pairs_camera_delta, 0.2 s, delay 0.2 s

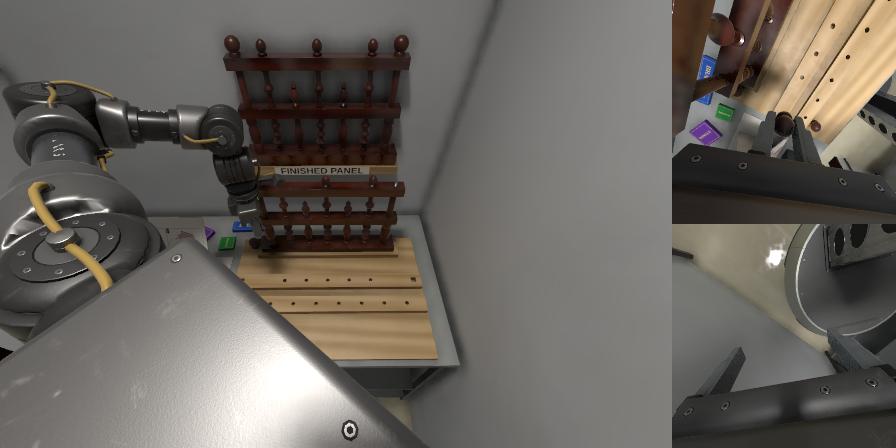R 206 863 565, -1 63 78, -77 -50 40, 110. L -213 10 738, 1 64 77, 28 73 -62, 23. Base. Head 39 50. Camera 1610, 0 -64 -77

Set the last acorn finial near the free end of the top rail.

R: position x=+0 y=+0 z=+0 | L: position x=+34 y=-101 z=-20 rotation rx=-0.1 ry=+5.2 rz=+6.2 grip=-23 | base forward=+0 left=+0 turn_left=+0.0 | head pan=-0.1 tilt=+0.0
